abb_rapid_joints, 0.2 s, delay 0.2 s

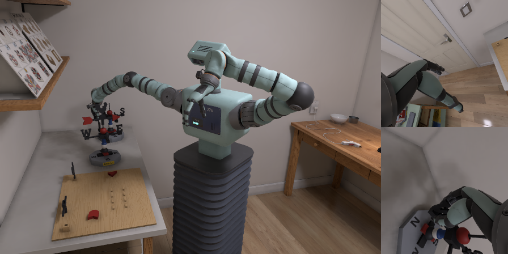R joints 27 106 -97 49 126 -42 67, 76 -885 175, -21 1 -98, -19 -98 3, 29, tips 13 19 104, 18 60 105, 4 60 105. L joints 117 81 -69 116 130 -108 97, 422 200 501, 0 0 -100, -100 0 0, 81, tips 13 10 103, 18 -89 104, 3 -90 105. Torso joints 298. Base. Camera 1158 757 807, -74 -58 -34, -63 78 4
T_ROB_R: MoveAbsJ [26.8,106.0,-96.5,49.3,125.5,-41.8,67.4], vmax, fine, tool0;
T_ROB_R: g_MoveTo 28.9;
T_ROB_R: Set_thumb [13.1,18.5,104.3];
T_ROB_R: Set_index [18.2,60.3,105.1];
T_ROB_R: Set_middle [3.9,59.8,105.1];
T_ROB_L: MoveAbsJ [116.7,80.9,-69.0,115.7,129.7,-108.3,97.3], vmax, fine, tool0;
T_ROB_L: g_MoveTo 80.6;
T_ROB_L: Set_thumb [12.7,10.3,103.3];
T_ROB_L: Set_index [17.8,-89.0,104.3];
T_ROB_L: Set_middle [3.4,-89.5,105.2];
Set_torso [298.0];
Set_base [0.0,0.0,0.0];

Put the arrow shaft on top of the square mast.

T_ROB_R: MoveAbsJ [30.5,115.9,-90.7,56.0,122.1,-50.9,69.3], vmax, fine, tool0;
T_ROB_R: g_MoveTo 29.2;
T_ROB_R: Set_thumb [13.3,18.7,104.3];
T_ROB_R: Set_index [18.2,60.3,105.0];
T_ROB_R: Set_middle [3.9,59.9,105.0];
Set_base [0.1,0.0,0.0];
